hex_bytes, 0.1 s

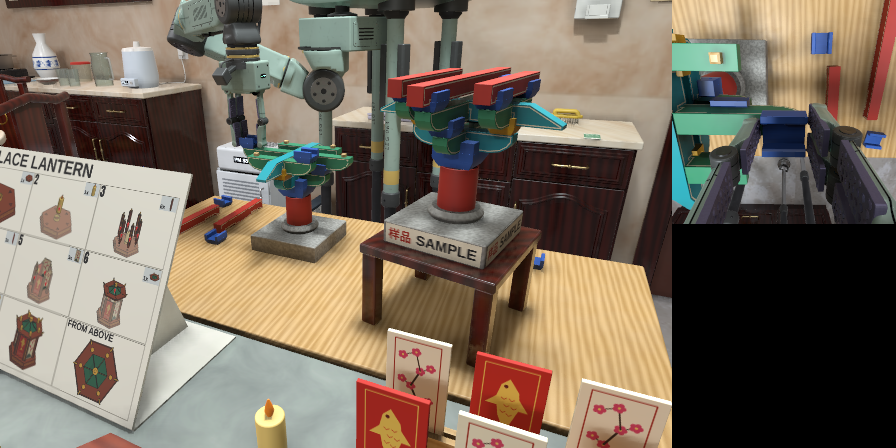R -178 202 939, 0 100 0, -91 0 42, 40. Base. Camera 421, -1 39 92, 100 2 0

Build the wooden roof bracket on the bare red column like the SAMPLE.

800800800800800800A20800800800
